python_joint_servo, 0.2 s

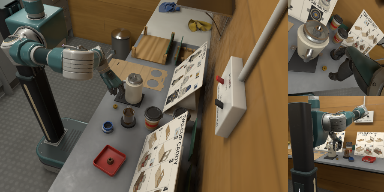R joints 107 19 -122 131 -122 86 -43, 412 -17 119, -1 -1 -100, 93 -36 -1, 59, tips 15 9 124, 24 82 125, 6 82 125, -10 40 66, -21 39 60. Torso joints 691. Base. Camera 689 -745 912, -12 68 -72, 96 25 8
arm.servo_j([1.868, 0.328, -2.123, 2.279, -2.121, 1.506, -0.746])
arm.gripper.move(0.059)
arm.move_thumb(0.015, 0.009, 0.124)
arm.move_index(0.024, 0.082, 0.125)
arm.move_middle(0.006, 0.082, 0.125)
arm.move_ring(-0.010, 0.040, 0.066)
arm.move_little(-0.021, 0.039, 0.060)
torso.move(0.691)
base.move(0.000, 0.000, 0.000)

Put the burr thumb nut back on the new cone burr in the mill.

arm.servo_j([1.761, 0.307, -2.226, 2.243, -2.299, 1.458, -0.712])
arm.gripper.move(0.056)
arm.move_thumb(0.015, 0.011, 0.125)
arm.move_index(0.024, 0.083, 0.125)
arm.move_middle(0.006, 0.083, 0.125)
arm.move_little(-0.021, 0.038, 0.060)
